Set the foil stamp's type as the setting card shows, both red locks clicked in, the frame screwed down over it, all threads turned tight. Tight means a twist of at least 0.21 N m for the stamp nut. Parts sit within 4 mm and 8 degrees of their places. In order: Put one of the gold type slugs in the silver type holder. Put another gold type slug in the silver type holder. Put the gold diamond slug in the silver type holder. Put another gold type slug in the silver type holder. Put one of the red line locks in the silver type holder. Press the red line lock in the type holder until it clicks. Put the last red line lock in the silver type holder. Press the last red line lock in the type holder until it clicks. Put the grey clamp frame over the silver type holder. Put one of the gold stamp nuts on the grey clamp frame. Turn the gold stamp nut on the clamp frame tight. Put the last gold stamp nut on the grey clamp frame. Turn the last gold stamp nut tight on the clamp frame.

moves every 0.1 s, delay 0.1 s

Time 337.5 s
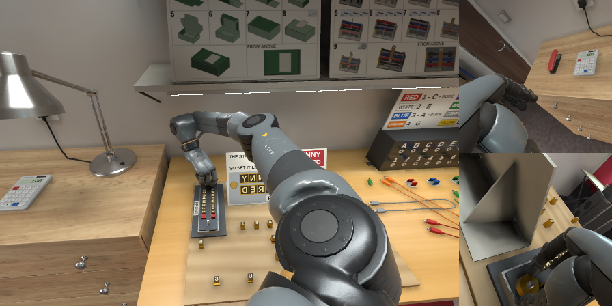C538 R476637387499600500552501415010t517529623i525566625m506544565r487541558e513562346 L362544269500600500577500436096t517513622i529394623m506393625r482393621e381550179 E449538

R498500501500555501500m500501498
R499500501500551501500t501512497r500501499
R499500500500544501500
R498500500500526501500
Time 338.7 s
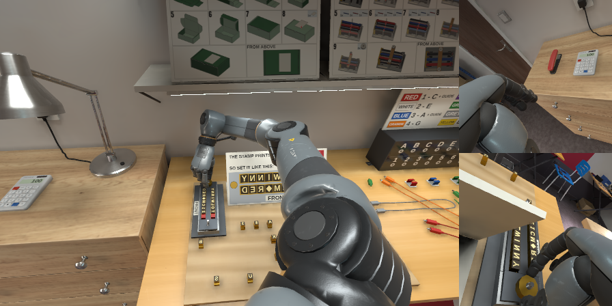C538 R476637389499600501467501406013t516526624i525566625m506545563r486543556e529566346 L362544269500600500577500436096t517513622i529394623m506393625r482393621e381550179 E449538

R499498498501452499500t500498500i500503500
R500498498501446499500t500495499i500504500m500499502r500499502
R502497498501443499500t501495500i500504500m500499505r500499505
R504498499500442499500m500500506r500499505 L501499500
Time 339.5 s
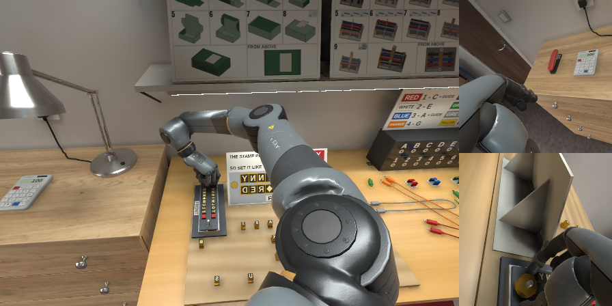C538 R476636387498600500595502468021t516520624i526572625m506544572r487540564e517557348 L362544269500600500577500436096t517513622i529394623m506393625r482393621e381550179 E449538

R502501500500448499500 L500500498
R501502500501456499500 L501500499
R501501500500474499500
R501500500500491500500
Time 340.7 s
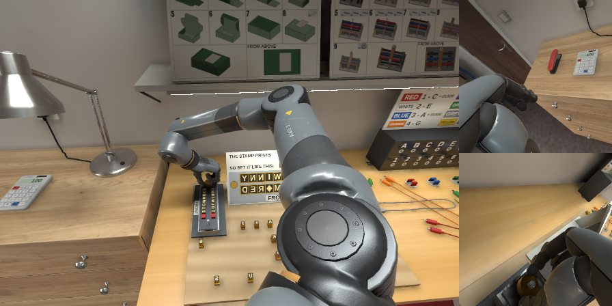C538 R477637387499600499591501541013t517526624i525568625m506544575r487540566e526547348 L362544269500600500577500436096t517513622i529394623m506393625r482393621e381550179 E449538

Rt500504500
Rt500502499i500496499
Rt500506498i499491498m500500498r500500498
Rt501509497i499488497m500500497r500500497
R500500500500503500500t501510497
R499500500500516500500m500500497r500500497
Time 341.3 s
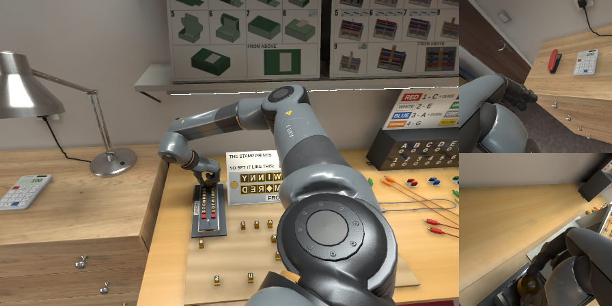C538 R477637387499600499591501541010t517529623i525567624m506544573r487540564e526547348 L362544269500600500577500436096t517513622i529394623m506393625r482393621e381550179 E449538

R499500500500530500500m500500497r500500497
R498500499500540500500t502511497i499489497m500500497
R498500499500545500500t503512497m500500497r500500497
R498499499500546500500m500500497
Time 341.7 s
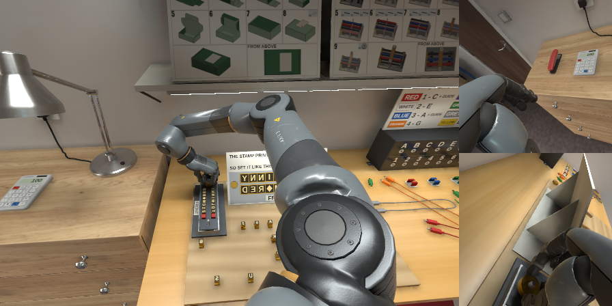C538 R477637387499600500600501493009t516529623i525567624m506544569r487540561e520551348 L362544269500600500577500436096t517513622i529394623m506393625r482393621e381550179 E449538

R498499499500545500500m500500497r500501497
R498500499500542501500
R498500499500536501500t503511497i499488497m500500497r500501498
R499499499500521500500
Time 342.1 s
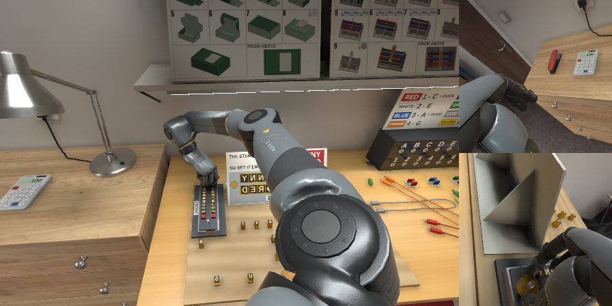C538 R476637387499600500574501433010t516529623i525567624m506544566r487541558e514559347 L362544269500600500577500436096t517513622i529394623m506393625r482393621e381550179 E449538

R499499499500507500500
Ri499489497m500501499r500501499
hold
Rt501509498i499492498
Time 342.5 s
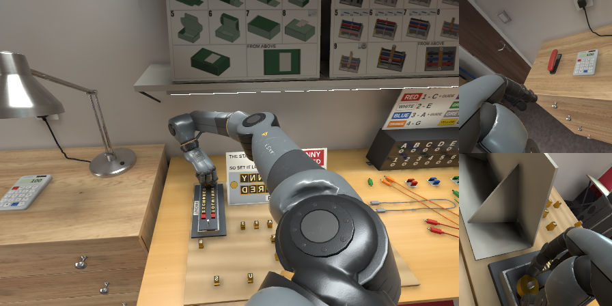C538 R476637387500600500565500424010t517529623i525566625m506545564r487542557e513561347 L362544269500600500577500436096t517513622i529394623m506393625r482393621e381550179 E449538

R499500499500497501500t501503499i500497499m500499500
R499499499500494500500t500499500i500501500r500499501
R500498499500483500500t500499500i500501500
R500497499500470500500t500498500i500502500 L499500499
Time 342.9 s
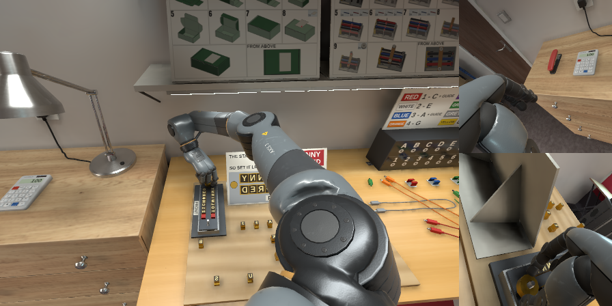C538 R476637387499600500570500428012t517528623i525568625m506544563r487542557e513561347 L362544269500600500577500436096t517513622i529394623m506393625r482393621e381550179 E449538

R501496499501461500500t500497500i500502500
R502497499500455500500t500496500i501503500
R503500500500453500500i500503500
R502502501500454500500t500497500i500502500m500500501
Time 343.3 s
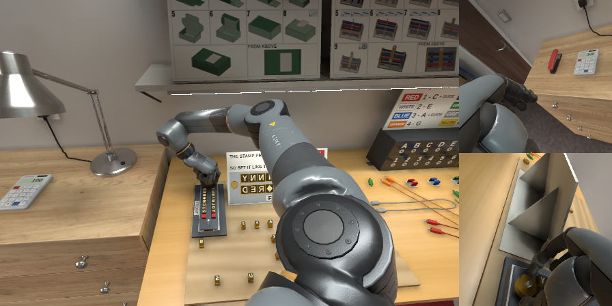C538 R477636387499600499598501482016t517525623i526571625m506544563r487541557e517554348 L362544269500600500577500436096t517513622i529394623m506393625r482393621e381550180 E449538

R501503500500458500500t500497500m500499506r500499504
R501504500500464500500m500499507r500499505
R501503500500478499500m500499507r500499506
Rm500501506r500500505
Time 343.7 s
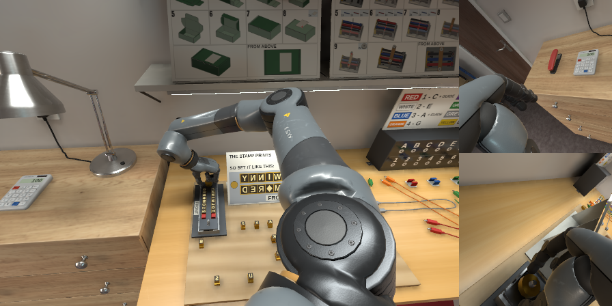C538 R477637387499600499592501540019t517522623i526572625m506543569r487540561e525548348 L362544269500600500577500436096t517513622i529394623m506393625r482393621e381550180 E449538

Rt500499501m500501504r500500504
hold
Rt500502500i500497500m500500501r500500502
Rt500505500i499495500m500500501r500500501
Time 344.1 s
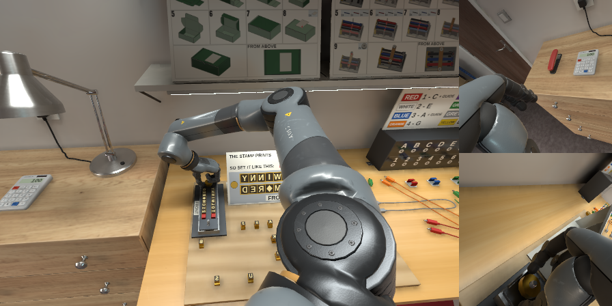C538 R477637387500600499591500542021t516521624i526572625m506544574r487540566e526548348 L362544269500600500577500436096t517513622i529394623m506393625r482393621e381550179 E449538

Rt500506500
Ri499495500
Rt500504500i500499500
R500500499t500501500
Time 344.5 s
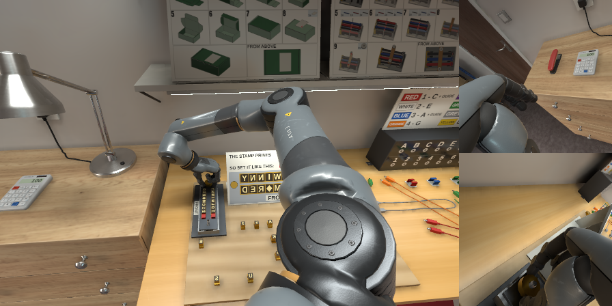C538 R477637387500600499591500542013t516526624i525568625m506544575r487540567e526548348 L362544269500600500577500436096t517513622i529394623m506393625r482393621e381550179 E449538

Rt501510497i499488496m500500499r500500499
Rt502521493i498477492m500500497r500500497
R500500500500502501500t503529489i497469487
R500499499500512500500t504530488i497469486m500500497r500500497e493502500
R500499498500524500500t506532486i497467484m500500497r500500497
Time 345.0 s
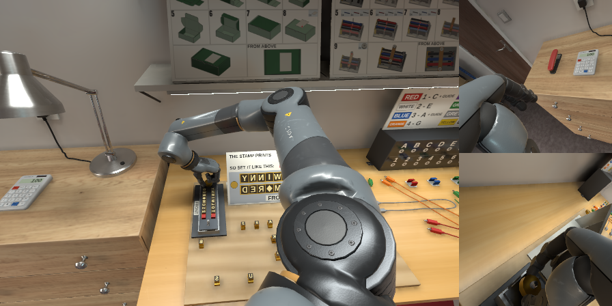C538 R477637387499600499592501538009t515529623i525566624m506544572r487540564e526548348 L362544269500600500577500436096t517513622i529394623m506393625r482393621e381550179 E449538

R499499497500529500500m500500497r500500497
R499499496500528500500m500500497r500500497
R500499495499518500500t508530487m500500497r500500497
hold
